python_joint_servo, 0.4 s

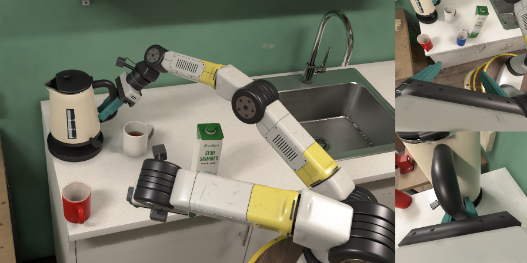R joints 12 57 -3 42 34 57 111, 900 -219 1034, 51 44 -74, 66 -75 0, 23. L joints -47 -10 -58 101 16 79 94, 466 199 1248, 17 -53 -83, -95 -31 0, 110. Camera 151 921 2140, 26 -72 -65, -90 -43 11
right.servo_j([0.206, 0.998, -0.054, 0.737, 0.591, 0.996, 1.930])
right.gripper.move(0.023)
left.servo_j([-0.828, -0.177, -1.011, 1.755, 0.282, 1.379, 1.641])
left.gripper.move(0.110)

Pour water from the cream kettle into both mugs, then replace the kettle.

right.servo_j([0.214, 0.953, -0.027, 0.795, 0.598, 1.016, 1.866])
right.gripper.move(0.000)
left.servo_j([-0.827, -0.180, -1.009, 1.758, 0.280, 1.377, 1.642])
